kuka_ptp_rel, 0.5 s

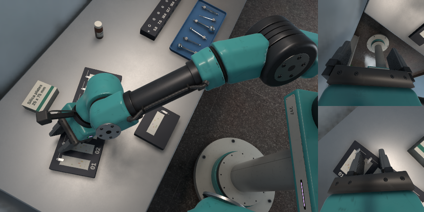R joints -17 75 49 5 21 146, 897 65 45, 54 47 -70, 65 -76 0, 40. L joints -5 32 94 -24 59 18, 646 290 223, 0 0 -100, 0 -100 0, 94. Camera 733 197 678, -12 -39 -91, -98 -10 17

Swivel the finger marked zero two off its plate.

R: PTP_REL {A1 1.08, A2 -0.25, A3 -0.15, A4 1.55, A5 0.49, A6 -2.30}
